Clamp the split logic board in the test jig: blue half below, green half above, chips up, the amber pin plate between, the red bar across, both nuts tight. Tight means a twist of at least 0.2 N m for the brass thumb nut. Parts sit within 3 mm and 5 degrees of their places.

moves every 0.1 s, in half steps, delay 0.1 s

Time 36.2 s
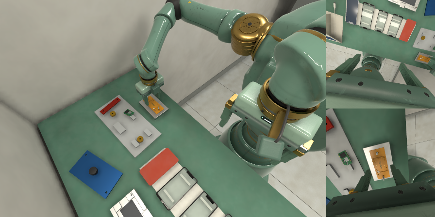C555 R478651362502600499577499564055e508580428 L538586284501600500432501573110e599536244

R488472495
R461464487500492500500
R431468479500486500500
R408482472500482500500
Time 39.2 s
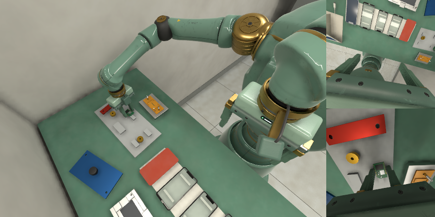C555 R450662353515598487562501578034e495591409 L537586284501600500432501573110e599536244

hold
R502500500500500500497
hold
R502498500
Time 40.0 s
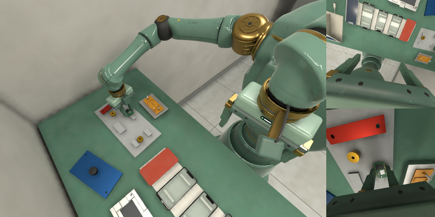C555 R450661353512599489562501578030e495590410 L537586284501600500432501573110e599536244

R496472504515500515500
R496474504515500513500
R498484502509500509500
hold
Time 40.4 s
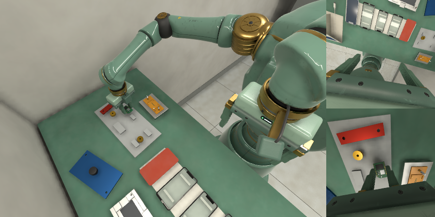C555 R449656354503600499562499578030e495589410 L538586284501600500431501573110e599536244

hold
R502484500500500500490
R508468501
R526450508500504500500
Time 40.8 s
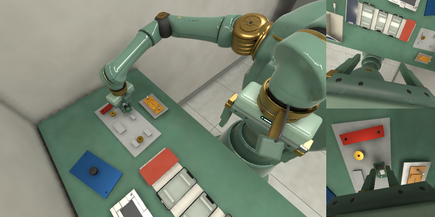C555 R449654354502600500562499578029e496588411 L537586284501600500432501573110e599536244

R549444515500510500500
R579456523500516498500
R600478529500518498500
R604504529500520498500
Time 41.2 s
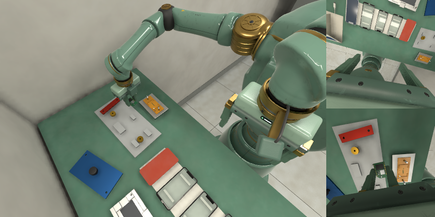C555 R461644358501600499569500573029e502582422 L537586284501600500432501573110e599536244

R594524527500518496500
R565544518500512496500
R533554510500506498500
R514548503
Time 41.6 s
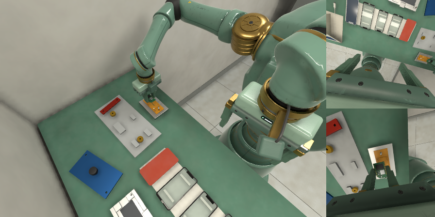C555 R477651362502600500576499565029e508580428 L538586284501600500431501573110e599536244

R506534500
R502516500
R502504500
hold
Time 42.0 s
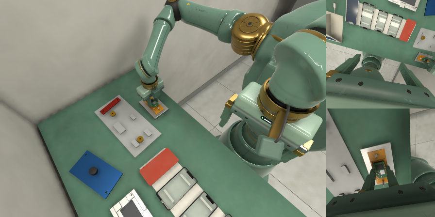C555 R478657362502600499576499565029e507581428 L538586284501600500432501573110e599536244

hold
R500504498492502501500
R500508496488504503500
R500506498
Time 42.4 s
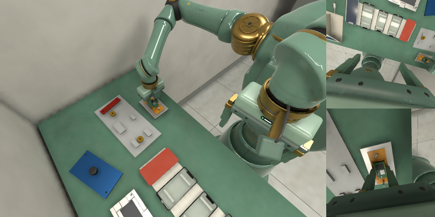C555 R478658362501600495577502563029e508580429 L538586284501600500432501573110e599536244

R500504500496500500500
R500504504498500500500
R502502506
R501500508502500500500
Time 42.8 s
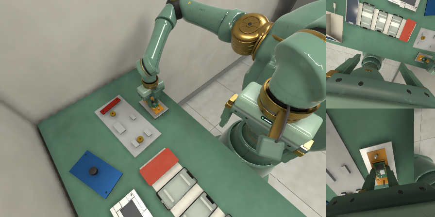C555 R478658362501600493577504563029e509580429 L538586284501600500431501573110e599536244

R501502508
R502502502506500498500
R502502500508500499500
R502504498508500499500
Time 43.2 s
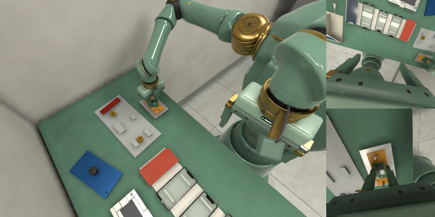C555 R478659363501600497577501563029e508581428 L537586284501600500431501573110e599536244

R502502496
R502502496
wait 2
R500500498
R500498498
hold
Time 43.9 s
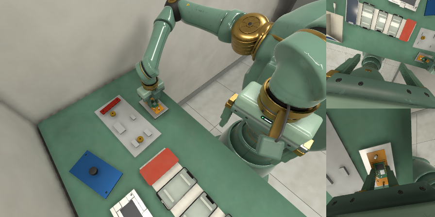C555 R478659363502600499577499563029e507581427 L538586284501600500432501573110e599536244

R502498498500500500514
R502498500500500500510
R502496500
R500484500
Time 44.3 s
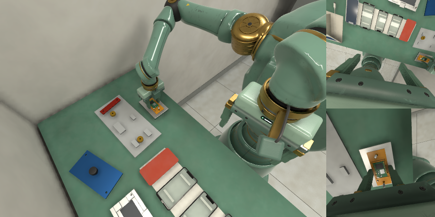C555 R478659362502600499577499563039e507581427 L538586284501600500431501573110e599536244

R500468500
R500462500
R502464500
R502478500
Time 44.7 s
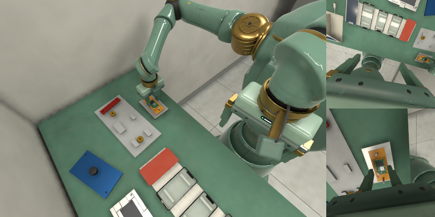C555 R478652362502600499577500563039e508580429 L538586284501600500431501573110e599536244

hold
hold
hold
hold
R492484499500492500497
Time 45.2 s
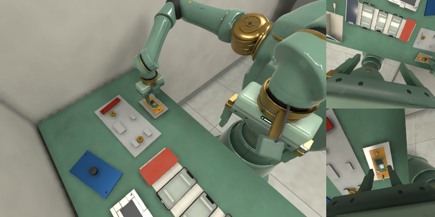C555 R479651362502600499577499563039e508580429 L538586284501600500432501573110e599536244

R478472500500480500500
R450470503500452500500
R423474505500426500500
R408482504500412500500
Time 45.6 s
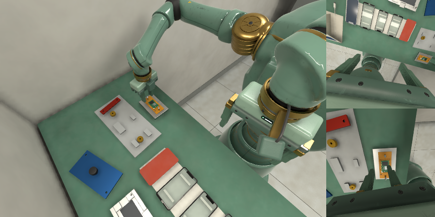C555 R469645363502600499552499586036e506581426 L538586284501600500432501573110e599536244

R402488503500406500500
R402494503502402502500
R399498505500402502500e464512447
R400504503500402502500
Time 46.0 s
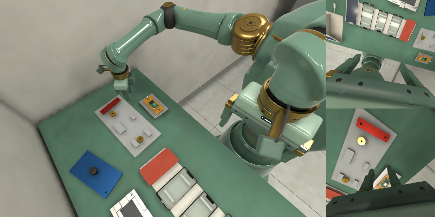C555 R449644364503600501483500599036e498584416 L538586284501600500432501573110e599536244

R402510503500406504500
R414526504502416504500
R429536505502430504500
R458540503500458502500
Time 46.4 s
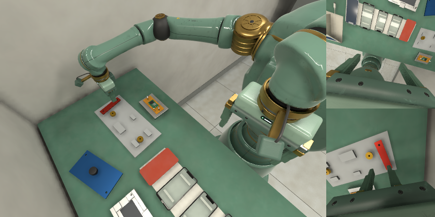C555 R431648366502600502428500570036e491589402 L537586284501600500432501573110e599536244

R484536501500484502500
R496522502
hold
hold
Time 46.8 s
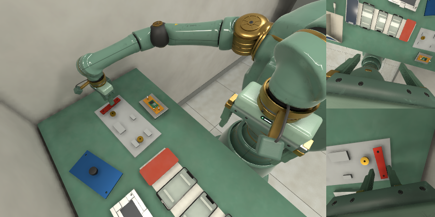C555 R429654366501600502423500564036e491591399 L538586284501600500432501573110e599536244

hold
R498518502
R496536502500502502500
R496540500
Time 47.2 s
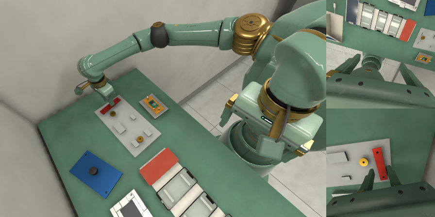C555 R428658366501600502424499565036e491593398 L538586284501600500431501573110e599536244

R498532500
R502518500
R502506500500500500500
hold
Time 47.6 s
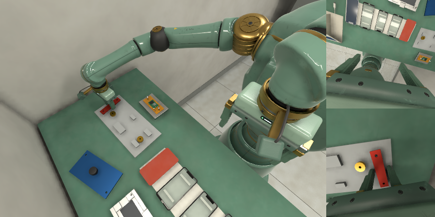C555 R428662366500600502424499565036e491595397 L538586284501600500432501573110e599536244

hold
R500498500500500500481
hold
hold
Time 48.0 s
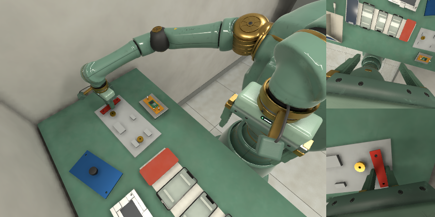C555 R428662366500600502424499565025e491595397 L538586284501600500432501573110e599536244

hold
R502496500
R502484500
R500472500
R500468500
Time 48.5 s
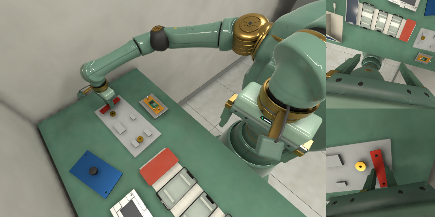C555 R428659366500600502424499565025e491594397 L537586284501600500432501573110e599536244

R502470500
R502480500
hold
hold
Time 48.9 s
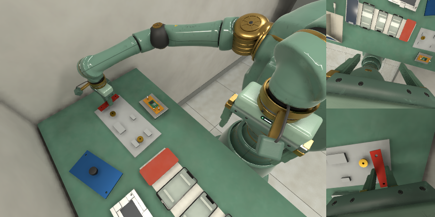C555 R428655366500600502424499565025e491592398 L537586284501600500432501573110e599536244

hold
R504484500500498500500
R512466501500492500500
R540452501500472500500
R570448497500448500500
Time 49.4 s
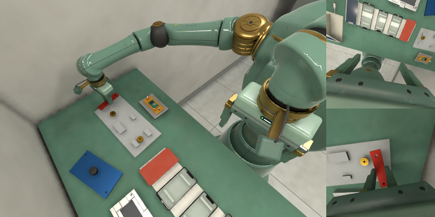C555 R430651366500600502421499561025e492590403 L537586284501600500432501573110e599536244

R598458497500428498500
R614474498500414498500
R619490496500410498500
R619498496500410496500
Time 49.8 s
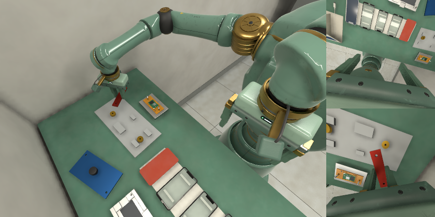C555 R450644367497600502401497510025e501584420 L537586284501600500432501573110e599536244

R612506498500414496500
R600510497500424496500
R580516498500440498500
R560520498500454498500
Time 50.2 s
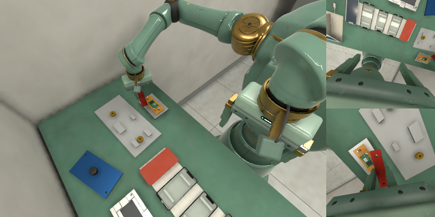C555 R472645366498600501412499453025e507580428 L538586284501600500431501573110e599536244

R540526499500470498500
R524526498500482498500
R510516499
hold
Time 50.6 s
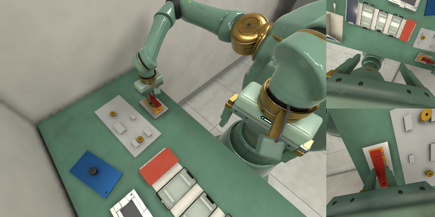C555 R479650366498600501423500436025e508580428 L537586284501600500432501573110e599536244

hold
R502498500
hold
R500502502
R500504502
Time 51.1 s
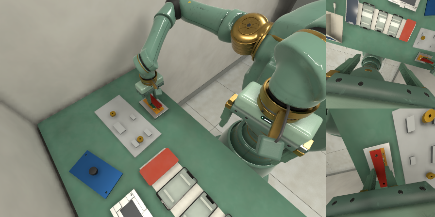C555 R479651366498600501423499436025e508580428 L538586284501600500432501573110e599536244

R500504502
R502506500
R502508500
R500506498
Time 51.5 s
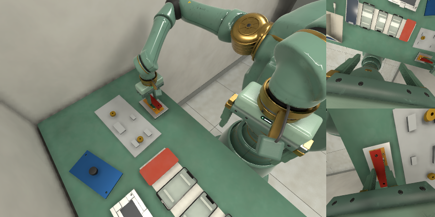C555 R479652366498600501423500436025e508580428 L538586284501600500431501573110e599536244

R500504500
hold
hold
R502498500500498502500
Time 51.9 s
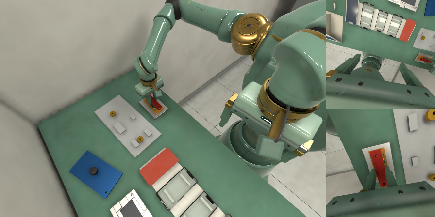C555 R479653366498600501423500436025e507580428 L538586284501600500431501573110e599536244

hold
R500498500500500500500
hold
hold
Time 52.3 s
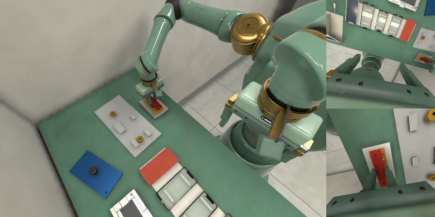C555 R479653366498600501423499436025e508580428 L538586284501600500432501573110e599536244

R502506500
R502514500
R502518500
R502518500
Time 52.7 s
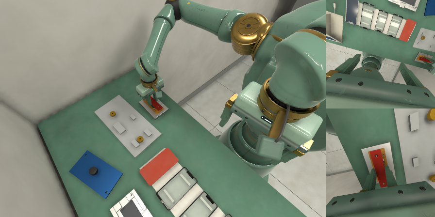C555 R479656366498600501423499436025e507580428 L537586284501600500432501573110e599536244

R502512500
R502506500
hold
hold
